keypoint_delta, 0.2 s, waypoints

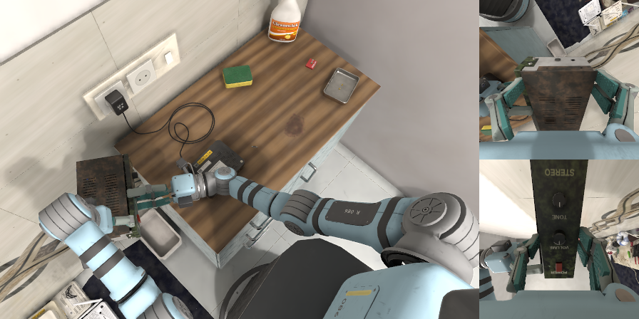R -226 814 239, -97 -7 -23, -6 100 -3, 65. L -280 770 152, -8 99 11, -97 -5 -22, 111. Camera 952, 4 92 39, 100 -4 0

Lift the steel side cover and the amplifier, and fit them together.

R502500498502502499499483501 L502500500509500501491499497
